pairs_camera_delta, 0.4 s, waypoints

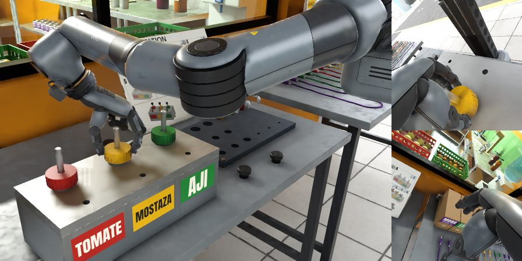R 345 -503 1257, -2 91 42, -49 -38 79, 96, tips 17 -13 122, 29 106 123, 6 107 125, -18 107 121. L -163 34 823, -1 91 42, -96 11 -26, 49, tips 17 -13 123, 26 -78 124, 6 -78 124, -14 -43 57. Base. Camera 543, 3 -90 -43

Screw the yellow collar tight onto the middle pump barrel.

R: position x=+0 y=+0 z=+0 ring ring_x=+0 ring_y=+0 ring_z=+0 | L: position x=+1 y=+1 z=-1 rotation rx=-0.1 ry=-3.9 rz=-1.6 grip=+5 thumb thumb_x=+1 thumb_y=+3 thumb_z=+0 index index_x=+0 index_y=-4 index_z=+1 middle middle_x=+0 middle_y=-3 middle_z=+0 ring ring_x=+0 ring_y=+0 ring_z=+0
